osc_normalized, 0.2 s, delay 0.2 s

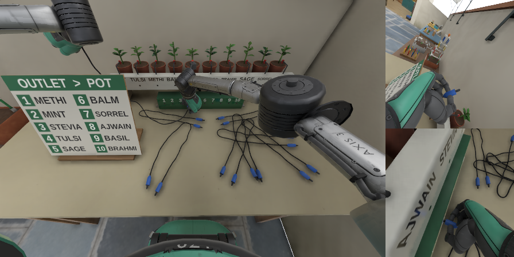R 663 28 35, 41 48 -78, -4 -84 -54, 0, tips 15 37 105, 18 59 110, 6 45 63, -11 43 56, -22 41 51. L 587 322 381, 94 13 -31, 17 -98 9, 1, tips 19 -37 106, 19 -60 107, 6 -46 62, -11 -44 55, -22 -42 51. Base. Head 0 43. Camera 134 -1 490, 64 0 -77, 0 -100 0

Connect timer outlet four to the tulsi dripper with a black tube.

[0.000, 0.000, 0.000, 0.000, 0.000, 0.000, 1.00, 0.000, 0.000, 0.000, 0.000, 0.000, 0.000, 0.000, 0.000, 0.000, 0.000, 0.000, 0.000, 0.000, 0.000, 0.000, 0.000, 0.000, 0.000, 0.000, 0.000, 0.000, 1.00, 0.000, 0.000, 0.000, 0.000, 0.000, 0.000, 0.000, 0.000, 0.000, 0.000, 0.000, 0.000, 0.000, 0.000, 0.000, 0.000, 0.000, 0.000, 0.000, 0.000]
